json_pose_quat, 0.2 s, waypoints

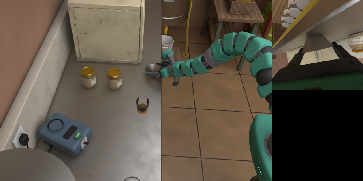R 576 -536 42, 74 -47 -48, 54 84 1, 95. Camera 622 628 1075, 3 -69 -72, -100 -6 2
{"arm": {"position": [0.576, -0.536, 0.042], "rotation": [0.492, 0.244, 0.824, -0.140], "gripper": 0.095}}

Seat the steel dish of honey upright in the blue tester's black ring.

{"arm": {"position": [0.575, -0.536, 0.041], "gripper": 0.085}}
